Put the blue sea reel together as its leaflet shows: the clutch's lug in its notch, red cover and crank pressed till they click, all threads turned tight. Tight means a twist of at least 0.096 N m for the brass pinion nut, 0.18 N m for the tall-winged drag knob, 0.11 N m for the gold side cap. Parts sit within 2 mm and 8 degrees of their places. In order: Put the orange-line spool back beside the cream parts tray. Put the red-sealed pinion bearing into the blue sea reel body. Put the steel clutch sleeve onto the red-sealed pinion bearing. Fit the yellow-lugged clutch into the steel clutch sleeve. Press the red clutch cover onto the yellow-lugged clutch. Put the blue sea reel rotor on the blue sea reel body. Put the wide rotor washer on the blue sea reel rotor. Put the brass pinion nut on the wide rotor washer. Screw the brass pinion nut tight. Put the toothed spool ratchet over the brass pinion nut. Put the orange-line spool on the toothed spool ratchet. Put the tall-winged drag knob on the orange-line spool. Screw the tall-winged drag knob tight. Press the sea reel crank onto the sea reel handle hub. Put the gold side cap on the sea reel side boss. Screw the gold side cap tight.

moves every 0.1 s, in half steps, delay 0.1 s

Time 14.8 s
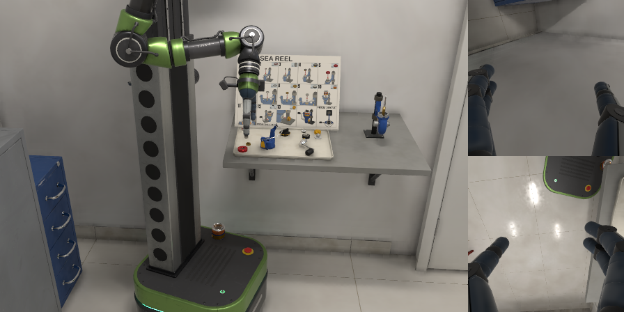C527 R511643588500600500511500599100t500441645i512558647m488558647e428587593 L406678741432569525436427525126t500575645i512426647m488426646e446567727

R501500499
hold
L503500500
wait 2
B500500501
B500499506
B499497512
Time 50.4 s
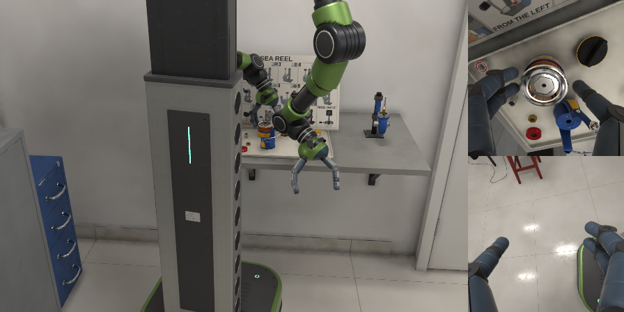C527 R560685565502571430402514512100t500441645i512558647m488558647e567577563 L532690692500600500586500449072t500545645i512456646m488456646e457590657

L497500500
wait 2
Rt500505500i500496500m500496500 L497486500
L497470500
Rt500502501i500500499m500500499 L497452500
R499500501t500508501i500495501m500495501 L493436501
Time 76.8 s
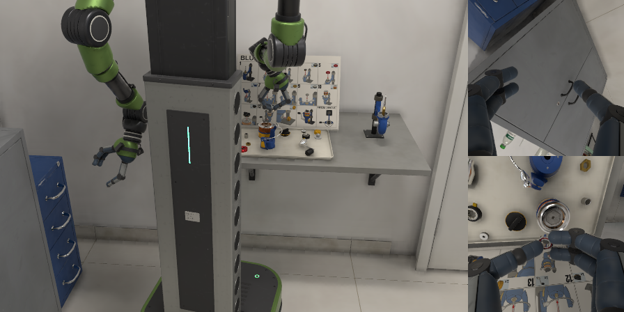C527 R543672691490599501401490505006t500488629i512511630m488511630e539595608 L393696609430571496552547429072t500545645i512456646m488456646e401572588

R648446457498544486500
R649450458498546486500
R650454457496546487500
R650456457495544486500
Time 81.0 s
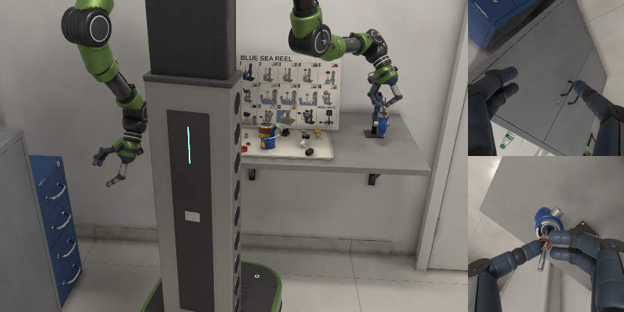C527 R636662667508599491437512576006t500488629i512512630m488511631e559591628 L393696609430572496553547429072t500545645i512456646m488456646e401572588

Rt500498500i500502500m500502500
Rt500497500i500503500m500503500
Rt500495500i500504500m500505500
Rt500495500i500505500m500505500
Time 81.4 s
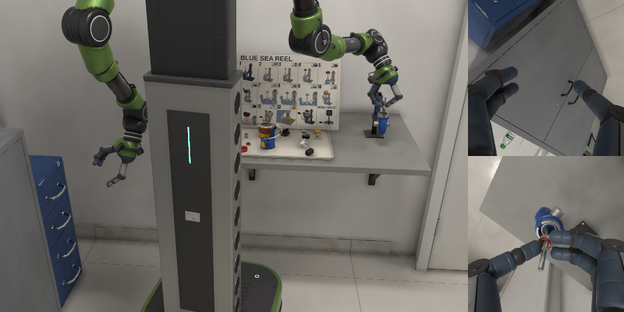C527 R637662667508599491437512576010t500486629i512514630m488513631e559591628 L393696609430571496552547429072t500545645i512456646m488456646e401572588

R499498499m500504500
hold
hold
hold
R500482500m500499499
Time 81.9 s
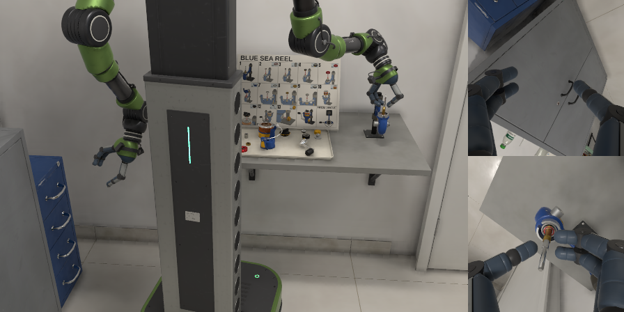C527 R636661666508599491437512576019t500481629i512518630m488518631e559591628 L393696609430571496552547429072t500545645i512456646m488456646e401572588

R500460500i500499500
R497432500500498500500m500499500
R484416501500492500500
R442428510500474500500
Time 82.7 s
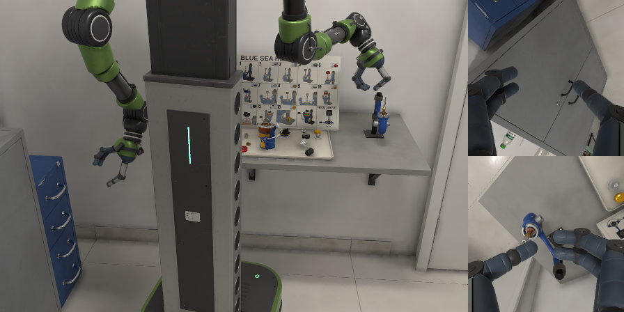C527 R616647670509599494416511553018t500481629i512517630m488517631e543594615 L393696609430571496552547429072t500545645i512456646m488456646e401572588

R343524524503412506500
R348530523503410506500
R352534525503408506500
R356536524503408506500
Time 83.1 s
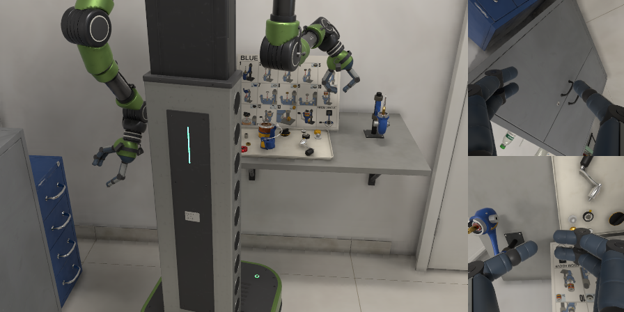C527 R590651674509600499401509505018t500481629i512517630m488517631e533593597 L393696609430571496553547429072t500545645i512456646m488456646e401572588

R359538524500408506500
R362540524500408506500
R363544525500408506500
R364548524498408507500
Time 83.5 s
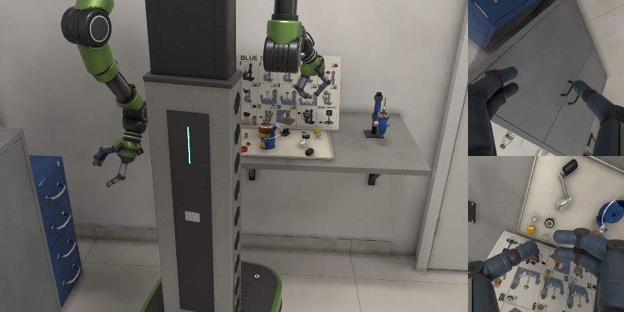C527 R567658678506600502412507454018t500481629i512517630m488517631e535591585 L393696609430572496553547429072t500545645i512456646m488456646e401572588

R363550522498408507500
R360556525498408507500
R357560525497408506500
R357568525497410506500
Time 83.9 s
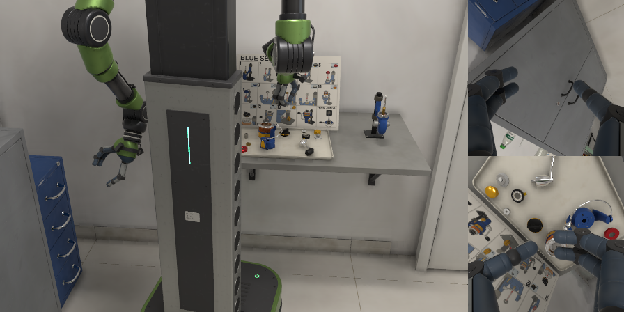C527 R544666682503600502447504415018t500481629i512517630m488517631e542590583 L393696609430572496553547429072t500545645i512456646m488456646e401572588

R357574525497414506500
R367582524497422506500
R382586522498432504500
R409584516497444503500
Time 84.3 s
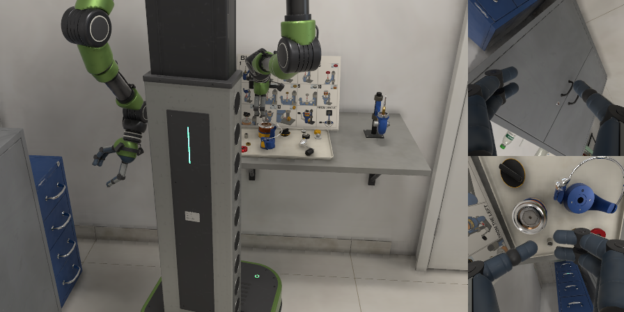C527 R522679685501600501490501400018t500481629i512517630m488517631e546593592 L393696609430572496553547429072t500545645i512456646m488456646e401572588

R434580511497456503500
R460566507500470503500
R480550502500482503500
R492530500
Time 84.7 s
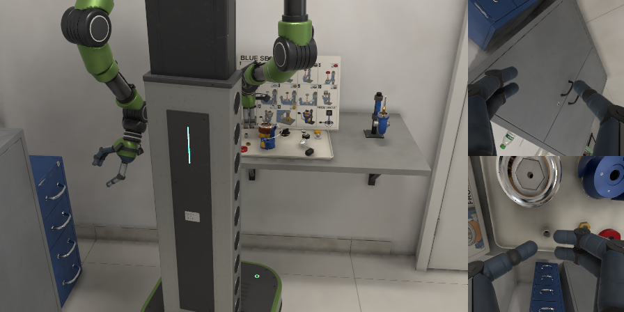C527 R513691687501600500511500401018t500481629i512517630m488517631e544594599 L393696609430572496553547429072t500545645i512456646m488456646e401572588

hold
hold
hold
hold
R501514501
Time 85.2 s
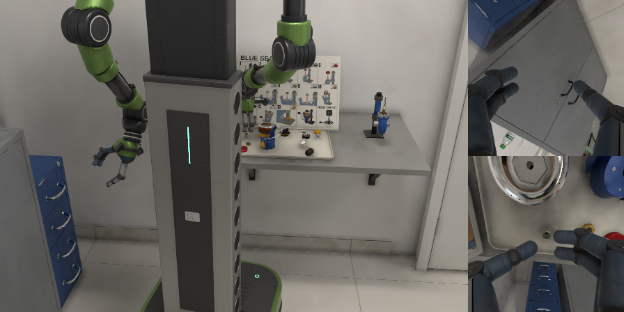C527 R513692687500600500512500401018t500481629i512517630m488517631e543594600 L393696609430572496553547429072t500545645i512456646m488456646e401572588

R501526504
R501534504
R500532503
R500526500
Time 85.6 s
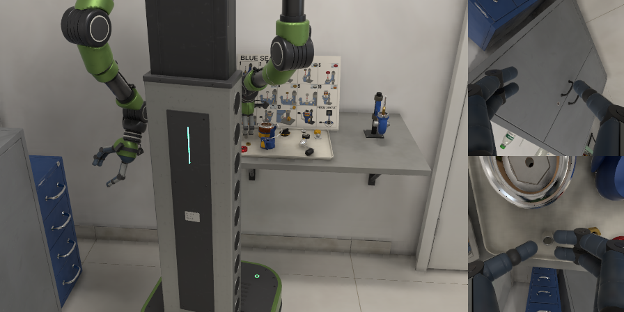C527 R513697687500600500512500401018t500481629i512517630m488517631e542594603 L393696609430572496553547429072t500545645i512456646m488456646e401572588

R500518500
hold
hold
hold
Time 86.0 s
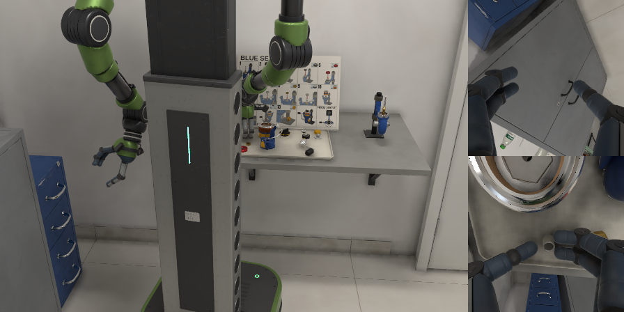C527 R513699687500600500512500401018t500481629i512517630m488517631e541594604 L393696609430572496553547429072t500545645i512456646m488456646e401572588

hold
Rt500504500i500495500m500495500
hold
Rt500504500i500495500m500495500
Rt500504501i500495500m500495500
Rt500504500i500495500m500495500
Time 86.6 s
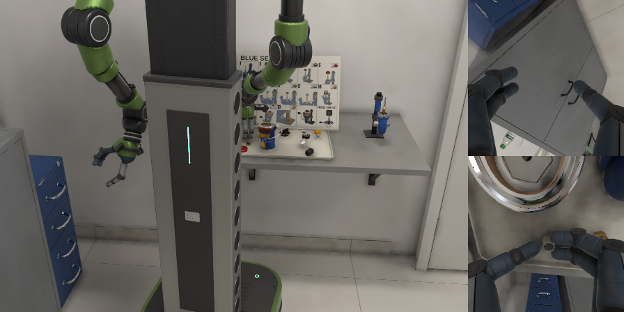C527 R513699687500600500512500401009t500485629i512512630m488512631e541594604 L393696609430572496553547429072t500545645i512456646m488456646e401572588

Rt500505500i500495500m500495500
Rt500501499i500500499m500499499
Rt500503498i500499498m500498498
Rt500503497i500498498
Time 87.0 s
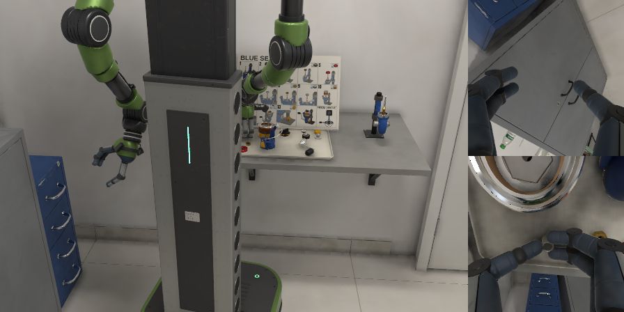C527 R513699687500600500512500401005t500487630i512510631m488509631e541594604 L393696609430572496553547429072t500545645i512456646m488456646e401572588

Rt500504498i500497499
R500498500
Rt500503499m500497499
R500496500
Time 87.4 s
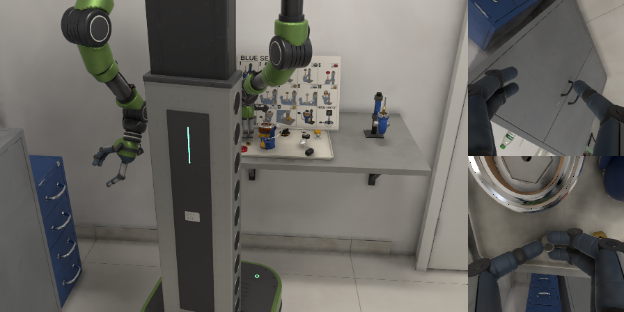C527 R513699687500600500512500401004t500489629i512510631m488509630e541594604 L393696609430572496553547429072t500545645i512456646m488456646e401572588

R503496500
R503494500
R501492499
R500488500
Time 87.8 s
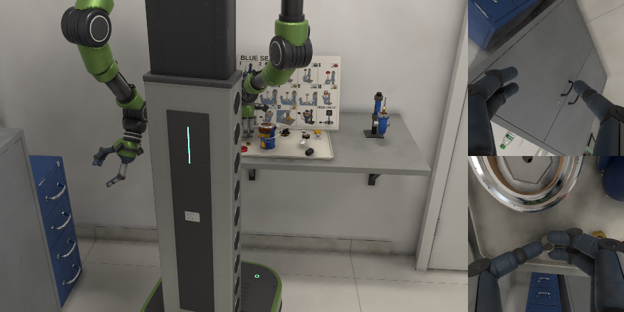C527 R513699687500600500512500401004t500489629i512510631m488509631e542594604 L393696609430572496553547429072t500545645i512456646m488456646e401572588

R500484500
R503478500501502501500
R507470499501508501500
R517458495500516500500
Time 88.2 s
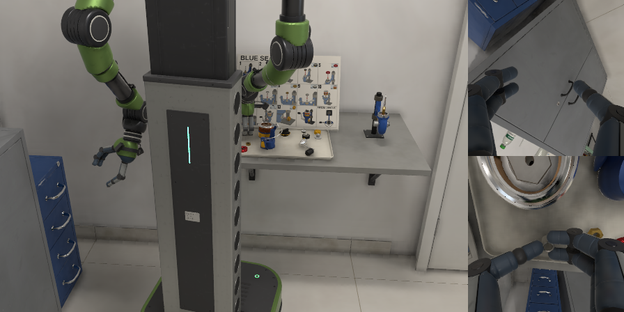C527 R513695687500600500511500401004t500489629i512510631m488509631e543594601 L393696609430572496553547429072t500545645i512456646m488456646e401572588

R533444492500524500500
R559432484500536500500
R586422478499550501500
R609418474500562500500
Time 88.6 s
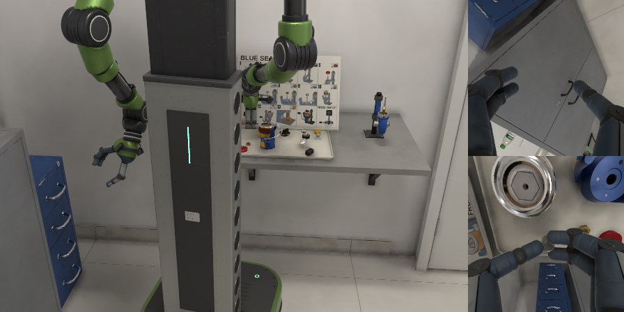C527 R519686686499600500496500400004t500489629i512510631m488509631e545593593 L393696609430572496553547429072t500545645i512456646m488456646e401572588

R623420471499572499500
R630426470499580499500
R633430470499584499500
R633436470499586499500
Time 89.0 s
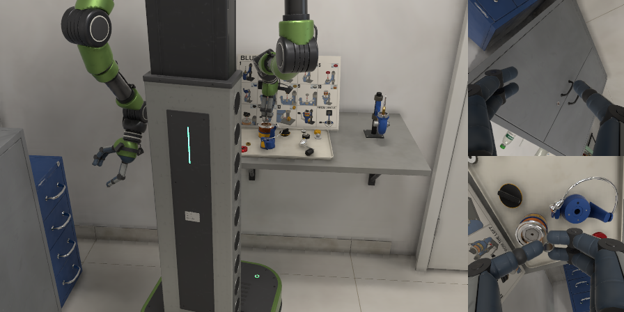C527 R542672681498600500451500413004t500489629i512510631m488509631e541591583 L393696609430571496552547429072t500545645i512456646m488456646e401572588

R631440472497586497500
R628446474497586497500
R628448474497586497500
R628452474499586499500
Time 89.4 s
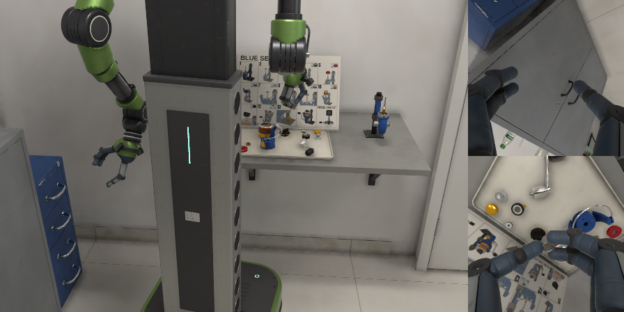C527 R561663677498600500419499442004t500489629i512510631m488509631e534591584 L393696609430572496553547429072t500545645i512456646m488456646e401572588

R630452476499586499500
R630456476499586499500
R633456479497588497500
R637458478497588497500
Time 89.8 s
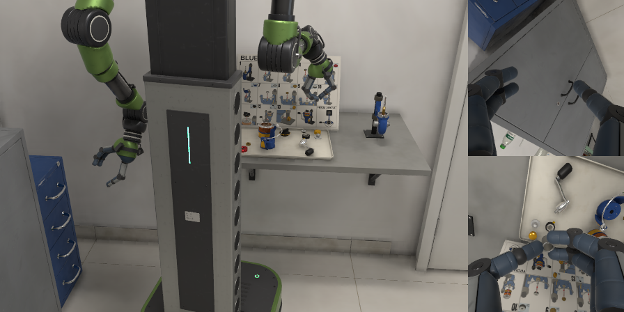C527 R585654673498600501400498494004t500489629i512510631m488509631e531593594 L393696609430572496553547429072t500545645i512456646m488456646e401572588

R641458476496586498500
R645462475496584498500t500502499i500497498m500497498
R650464477497582500500
R648470478499578499500
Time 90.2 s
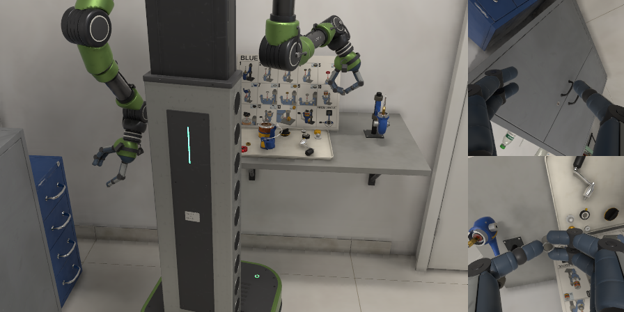C527 R605649669499600501407498536004t500488629i512509630m488509631e539595610 L393696609430572496553547429072t500545645i512456646m488456646e401572588

R644474479499570499500
R630486482499558499500
R608498485497546500500
R580510489497534500500
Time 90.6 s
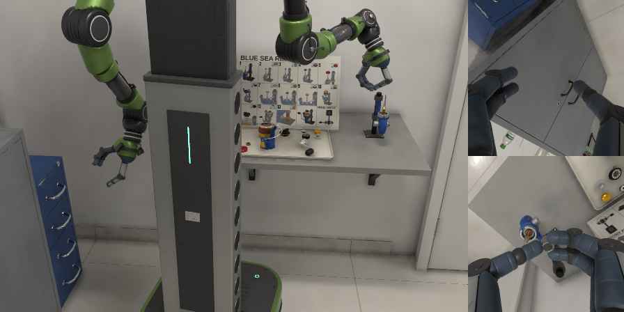C527 R628645667499600501428498569004t500488629i512509630m488509630e553593622 L393696609430571496552547429072t500545645i512456646m488456646e401572588

R550518492499522499500
R526518495499512499500
hold
hold
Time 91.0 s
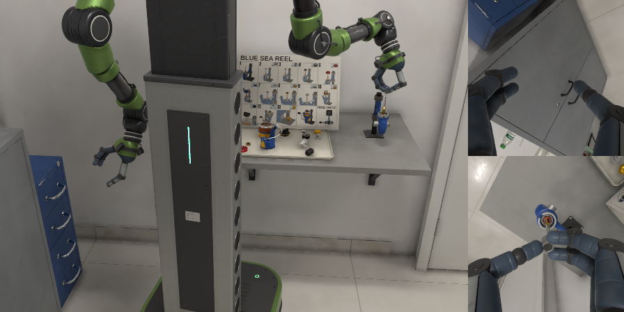C527 R637648665499600500437499578004t500488629i512509630m488509630e559591626 L393696609430571496552547429072t500545645i512456646m488456646e401572588

hold
hold
R499500501503500500500
R497502503506500503500
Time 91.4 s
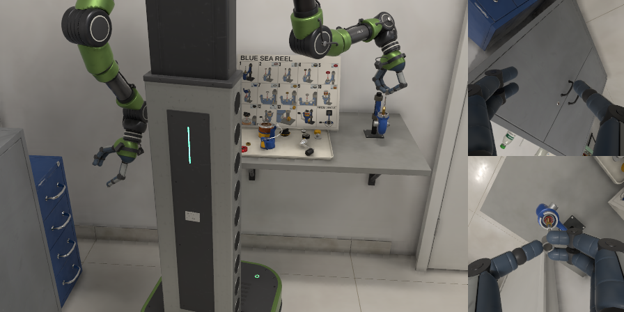C527 R637648666499600500437499578004t500488629i512509630m488509630e559591626 L393696609430571496552547429072t500545645i512456646m488456646e401572588

R494502503508500506500
R494502503508500506500
R496504501505500506500
R499510501
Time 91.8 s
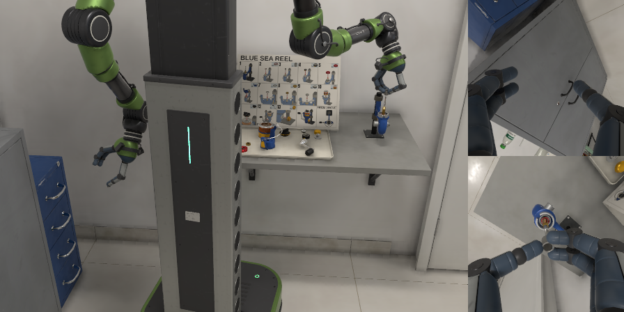C527 R636649666496600504437494578004t500488629i512509630m488509630e559591625 L393696609430571496552547429072t500545645i512456646m488456646e401572588

R500520500501500501500
R500530500
R499536499
R497540500
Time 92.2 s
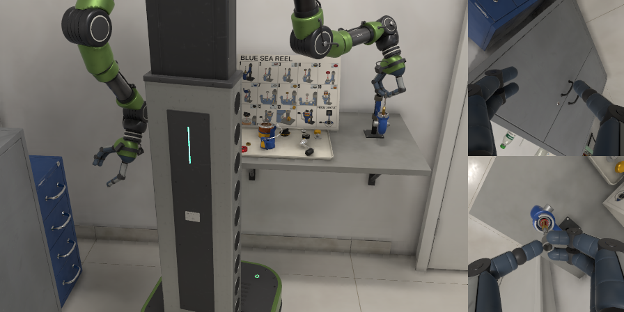C527 R636653666495600505437493578004t500488629i512509630m488509630e559591625 L393696609430571496552547429072t500545645i512456646m488456646e401572588

R497536500
R500530500
R500522500
R500516500
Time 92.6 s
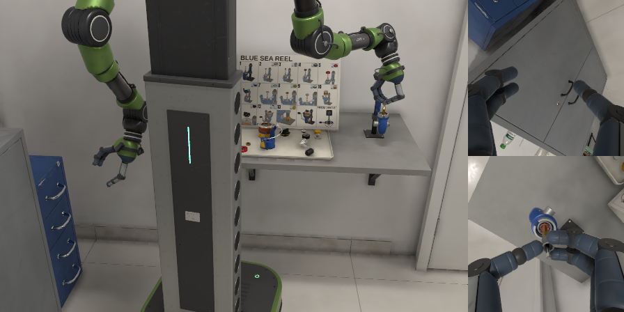C527 R636659666495600505438493578004t500488629i512509630m488509630e560591626 L393696609430571496552547429072t500545645i512456646m488456646e401572588

R499514499
R499512499
R499514499
R500518500
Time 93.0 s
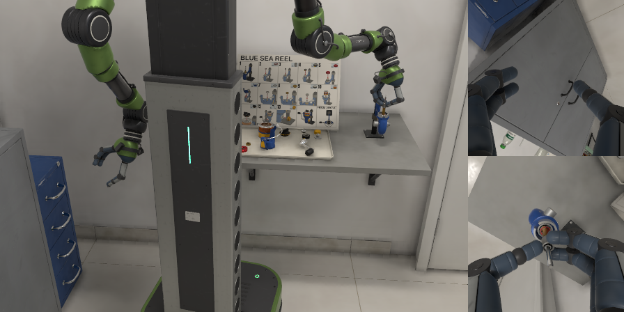C527 R636661666495600505437493578004t500488629i512509630m488509630e560591626 L393696609430571496552547429072t500545645i512456646m488456646e401572588

R500522500
R500524500
R497522500
R497520500
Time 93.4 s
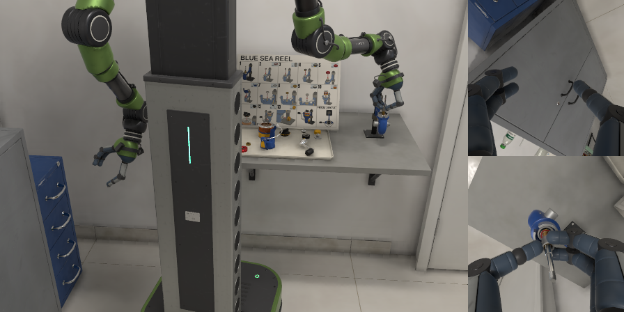C527 R636665666495600505438493578004t500488629i512509630m488509630e561591627 L393696609430571496552547429072t500545645i512456646m488456646e401572588

R500514500
R500510500
hold
R499502499
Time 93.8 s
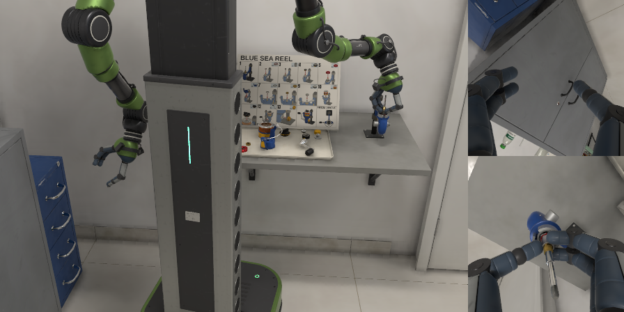C527 R636667666495600505437493578004t500488629i512509630m488509630e561590627 L393696609430571496552547429072t500545645i512456646m488456646e401572588

hold
Rt500501500m500498499
hold
hold
Ri500499499m500499499
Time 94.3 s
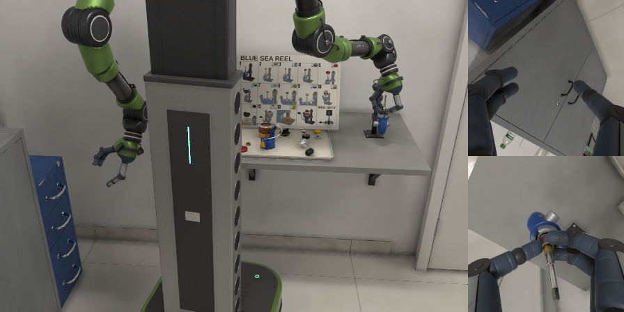C527 R636667666495600505437493578004t500488630i512509630m488509630e561590627 L393696609430571496552547429072t500545645i512456646m488456646e401572588

Rt500500499i500500501m500499500
Rt500499500i500502500m500502500
Rt500497500i500503500m500503500
Rt500496500i500504500m500504500
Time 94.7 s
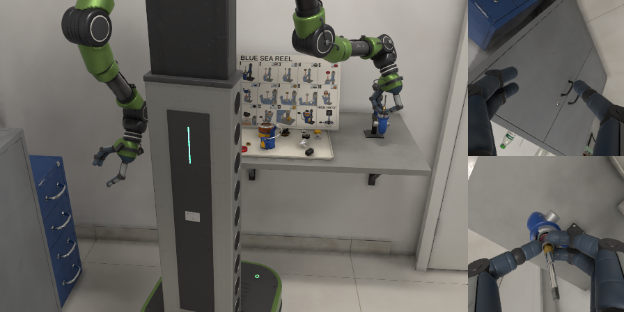C527 R636667666495600505437493578007t500486629i512511630m488510631e561590627 L393696609430571496552547429072t500545645i512456646m488456646e401572588

Rt500495500i500506500m500506500
Rt500497500
Ri500503500
hold
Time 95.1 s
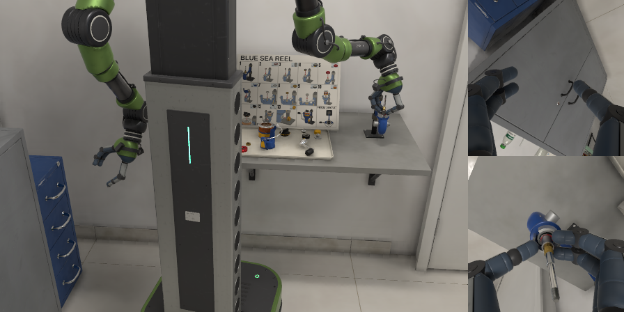C527 R636667666495600505437493578017t500482629i512516630m488516631e561590627 L393696609430571496552547429072t500545645i512456646m488456646e401572588

hold
R500480500t500494500i500506500m500506500
R500460500t500493500
R500430500t500495500
R493412501t500499500i500502500
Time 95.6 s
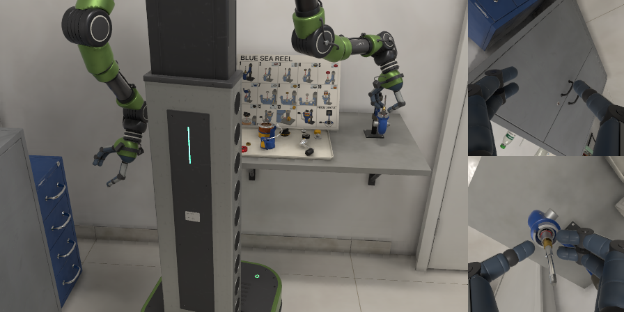C527 R637662666495600505437493578028t500476629i512521631m488521631e560591626 L393696609430571496552547429072t500545645i512456646m488456646e401572588

R470410509
R438428519499500499500
R405474530496500498500
R379522537494500497500
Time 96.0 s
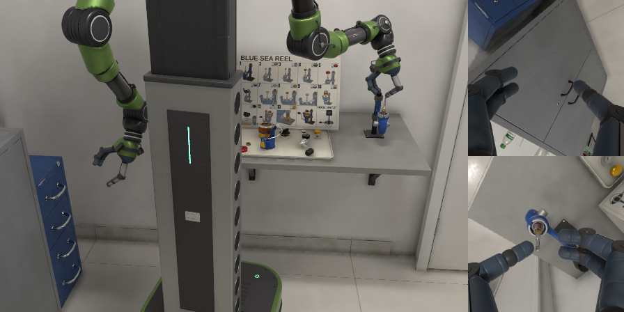C527 R629650669496600505437494578028t500477629i512522631m488522631e554592624 L393696609430571496552547429072t500545645i512456646m488456646e401572588

R368558542494500497500
R365576542494500497500
R365584542494500497500
R367586541496500496500
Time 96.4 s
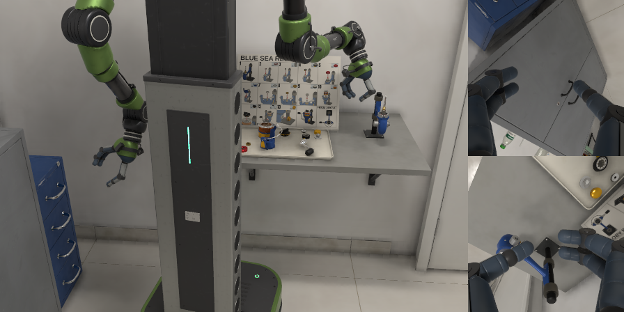C527 R603663676499600500437499578028t500477629i512522631m488522631e546594620 L393696609430571496553547429072t500545645i512456646m488456646e401572588

R368588540496498496500
R371590540496498496500
R379590537494500497500
R391588535496500498500
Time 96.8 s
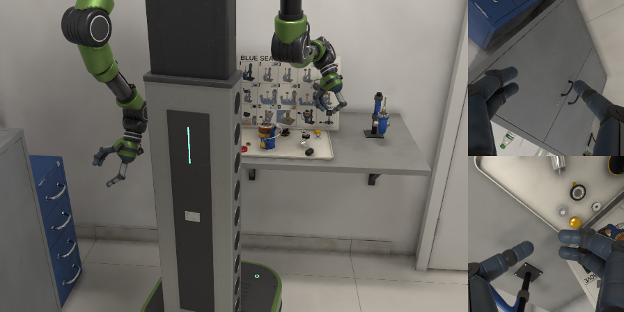C527 R585676682502600497437503577028t500477629i512522631m488522631e543594621 L393696609430571496552547429072t500545645i512456646m488456646e401572588

R410580529499500499500
R431574523499500499500
R456558514
R479544506
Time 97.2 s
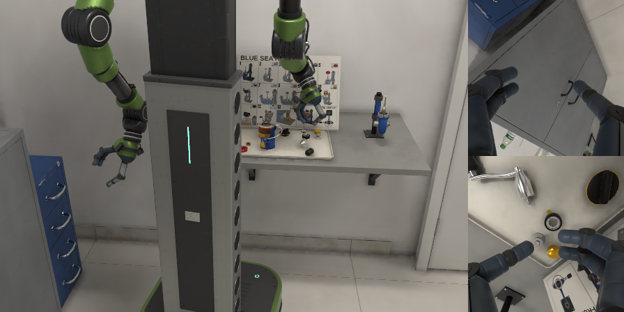C527 R572689686504600496437506577028t500477629i512522631m488522631e543593628 L393696609430572496553547429072t500545645i512456646m488456646e401572588

R491526502
hold
hold
hold
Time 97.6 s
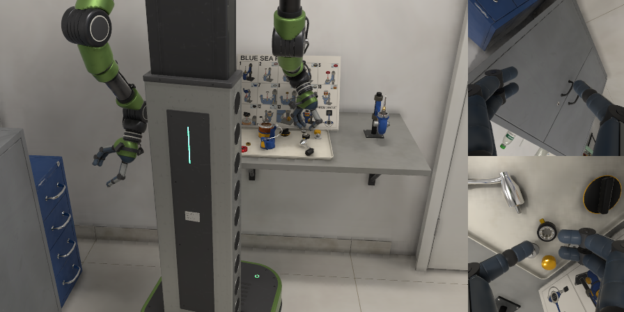C527 R571692686504600496437505578028t500477629i512522631m488522631e543592630 L393696609430571496552547429072t500545645i512456646m488456646e401572588

hold
R500514500500502500500
R500526500501506501500
R499534501
R500532500
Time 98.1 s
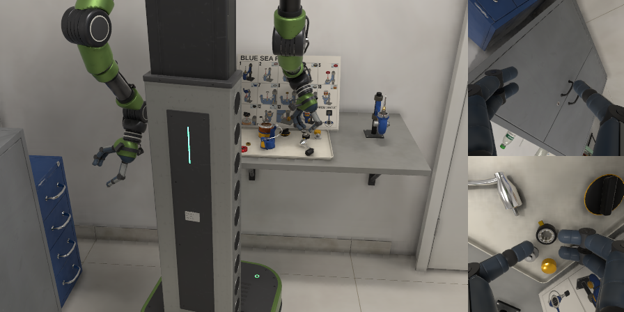C527 R570695686503600496439505579028t500477629i512522631m488522631e544592633 L393696609430572496553547429072t500545645i512456646m488456646e401572588

R501524501
R500516500
R500508500500500500500
hold
